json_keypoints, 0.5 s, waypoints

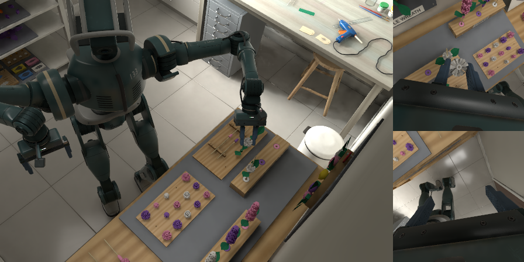R 313 -314 385, 0 0 -100, 0 -100 0, 110. L 501 337 284, 48 -25 -84, -47 -88 -1, 33. Base. Camera 980 -279 1369, -46 35 -82, 51 85 8
{"right": {"points": [312.7, -313.9, 505.2, 312.8, -248.9, 385.2, 312.7, -378.9, 385.3]}, "left": {"points": [443.9, 366.1, 385.2, 488.7, 313.0, 283.8, 513.6, 360.0, 284.1]}, "base": [0.0, 0.0, 0.000]}

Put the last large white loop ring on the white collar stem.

{"right": {"points": [312.8, -313.9, 505.2, 312.9, -248.9, 385.2, 312.8, -378.9, 385.2]}, "left": {"points": [493.5, 377.3, 378.0, 538.6, 325.3, 276.6, 562.2, 369.9, 276.7]}, "base": [-0.2, 0.0, 0.000]}
